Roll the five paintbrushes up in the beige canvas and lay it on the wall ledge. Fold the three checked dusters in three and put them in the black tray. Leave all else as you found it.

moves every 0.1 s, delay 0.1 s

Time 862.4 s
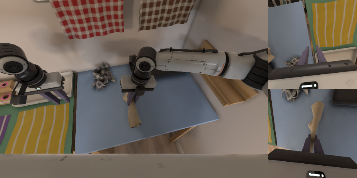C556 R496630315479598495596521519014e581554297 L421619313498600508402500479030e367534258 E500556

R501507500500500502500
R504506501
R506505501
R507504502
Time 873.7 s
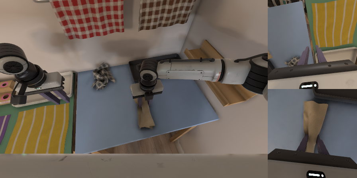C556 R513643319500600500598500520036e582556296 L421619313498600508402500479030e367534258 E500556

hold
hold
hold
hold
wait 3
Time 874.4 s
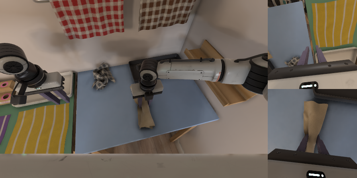C556 R513643319500600500598500520036e582556296 L421619313498600508402500479030e367534258 E500556

hold
hold
hold
hold
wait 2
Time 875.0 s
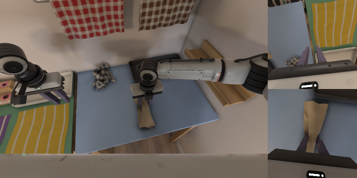C556 R513643319500600500598500520036e582556296 L421619313498600508402500479030e367534258 E500556

hold
hold
hold
hold
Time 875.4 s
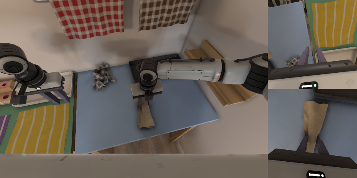C556 R513643319500600500598500520036e582556296 L421619313498600508402500479030e367534258 E500556

hold
hold
hold
hold
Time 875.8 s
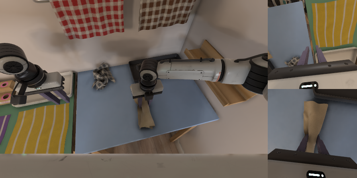C556 R513643319500600500598500520036e582556296 L421619313498600508402500479030e367534258 E500556

hold
hold
hold
hold
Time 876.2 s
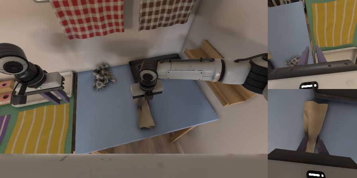C556 R513643319500600500598500520036e582556296 L421619313498600508402500479030e367534258 E500556

hold
hold
hold
hold
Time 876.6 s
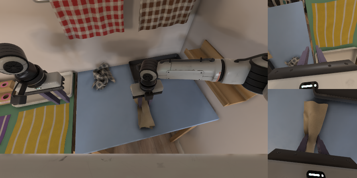C556 R513643319500600500598500520036e582556296 L421619313498600508402500479030e367534258 E500556

hold
hold
hold
hold
hold
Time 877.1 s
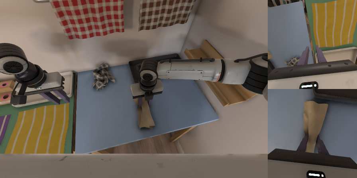C556 R513643319500600500598500520036e582556296 L421619313498600508402500479030e367534258 E500556

hold
hold
hold
hold
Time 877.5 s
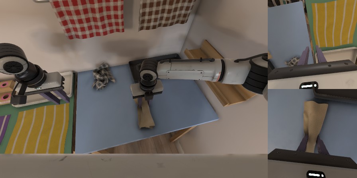C556 R513643319500600500598500520036e582556296 L421619313498600508402500479030e367534258 E500556

hold
hold
hold
hold
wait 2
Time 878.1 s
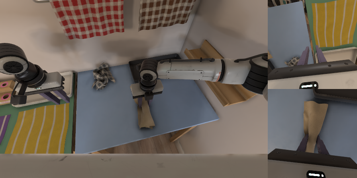C556 R513643319500600500598500520036e582556296 L421619313498600508402500479030e367534258 E500556

hold
hold
hold
hold
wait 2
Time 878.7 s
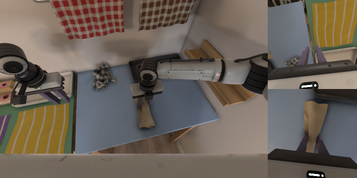C556 R513643319500600500598500520036e582556296 L421619313498600508402500479030e367534258 E500556

hold
hold
hold
hold
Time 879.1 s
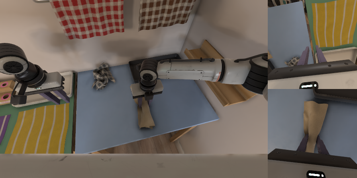C556 R513643319500600500598500520036e582556296 L421619313498600508402500479030e367534258 E500556

hold
hold
hold
hold
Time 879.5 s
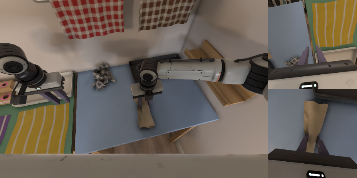C556 R513643319500600500598500520036e582556296 L421619313498600508402500479030e367534258 E500556

hold
hold
hold
hold
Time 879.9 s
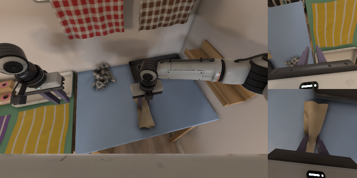C556 R513643319500600500598500520036e582556296 L421619313498600508402500479030e367534258 E500556

hold
hold
hold
R500500500500500499500
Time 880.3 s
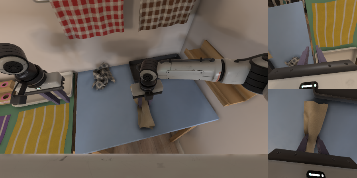C556 R513643319500600500598500520036e582556296 L421619313498600508402500479030e367534258 E500556

R500500500501500498500
R500500500501500497500
R500500500501500497500
R500500501501501497500
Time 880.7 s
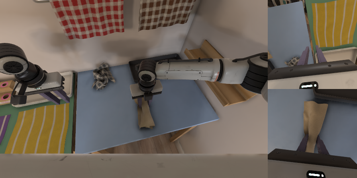C556 R513643319503600501598497520036e580556296 L421619313498600508402500479030e367534258 E500556

hold
R499500500500500499500
hold
hold
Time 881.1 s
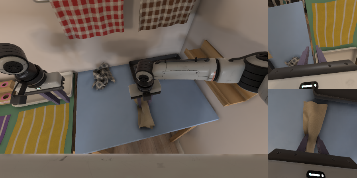C556 R513643319506600502598494519036e578556297 L421619313498600508402500479030e367534258 E500556

hold
hold
hold
R501501500
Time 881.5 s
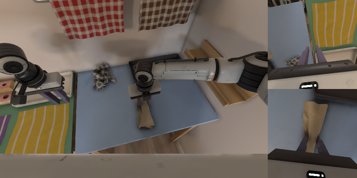C556 R513643319506600502598493519036e578556297 L421619313498600508402500479030e367534258 E500556

hold
R500501499
R500501500
R500502500
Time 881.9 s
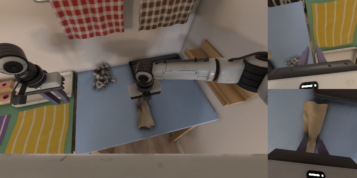C556 R513643319506600502598494519036e578556297 L421619313498600508402500479030e367534258 E500556

hold
hold
R500501499500500499505
R499502499
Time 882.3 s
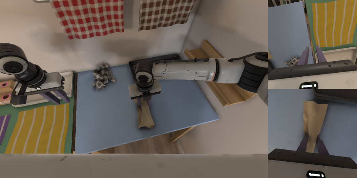C556 R508643319506600502598494521035e574555298 L416618311498600508403500477030e363533255 E500556

R498502499500500499508
R498502499
R498502499500500500504
R497502499
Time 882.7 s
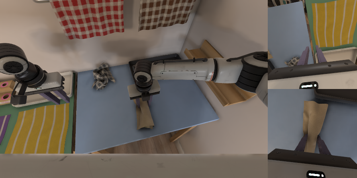C556 R507643318507600502598493521043e573555298 L416618311498600508403500477030e363533255 E500556

R497502499500500499504
R497501499
R498502499500500500504
R498502499
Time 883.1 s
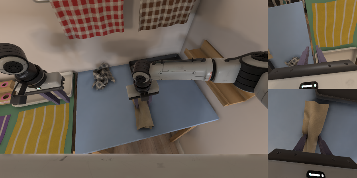C556 R506642318507600502598492521051e572555298 L415618311498600508403500477030e363533255 E500556

R497502499500500500504
R496502499
R497502499500500499504
R498502499
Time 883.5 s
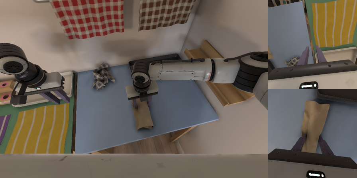C556 R505642318507600502598493521058e571556298 L416618311498600508403500477030e363533255 E500556

R498502499500500500504
R497502499
R497502499500500499504
R497502499
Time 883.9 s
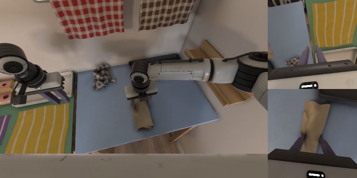C556 R504642318507600502598493521065e570556298 L416618311498600508403500477030e363533255 E500556

R498502499500500500504
R498502499
R497502499500500499504
R497501498
